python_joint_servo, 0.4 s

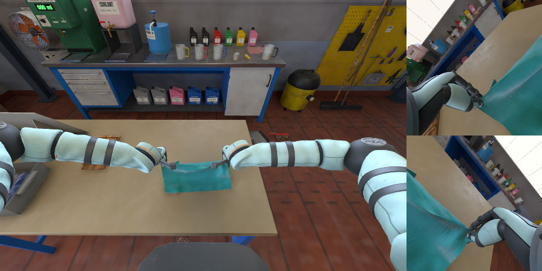R joints 64 44 -83 109 54 -85 114, 458 -94 953, 0 0 -100, 100 4 0, 0, tips 14 38 102, 18 47 105, 3 41 102. L joints 73 55 -98 116 51 -76 123, 447 164 957, 0 0 -100, -100 -4 0, 0, tips 12 -31 105, 18 -43 106, 4 -41 105. Torso joints 371. Base. Head 0 45. Camera 86 1 1503, 69 0 -72, 0 -100 0
right.servo_j([1.121, 0.763, -1.456, 1.902, 0.946, -1.476, 1.991])
right.gripper.move(0.000)
right.move_thumb(0.014, 0.038, 0.102)
right.move_index(0.018, 0.047, 0.105)
right.move_middle(0.003, 0.041, 0.102)
left.servo_j([1.278, 0.962, -1.706, 2.023, 0.897, -1.324, 2.152])
left.gripper.move(0.000)
left.move_thumb(0.012, -0.031, 0.105)
left.move_index(0.018, -0.043, 0.106)
left.move_middle(0.004, -0.041, 0.105)
torso.move(0.371)
base.move(0.000, 0.000, 0.000)
head.move(0.002, 0.785)

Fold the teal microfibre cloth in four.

right.servo_j([1.178, 0.794, -1.419, 1.920, 1.043, -1.508, 1.975])
right.move_thumb(0.018, 0.067, 0.084)
right.move_index(0.016, 0.023, 0.092)
right.move_middle(0.004, 0.035, 0.099)
left.servo_j([1.347, 0.986, -1.678, 2.021, 0.994, -1.310, 2.080])
left.move_thumb(0.018, -0.070, 0.081)
left.move_index(0.015, -0.016, 0.090)
left.move_middle(0.004, -0.028, 0.097)
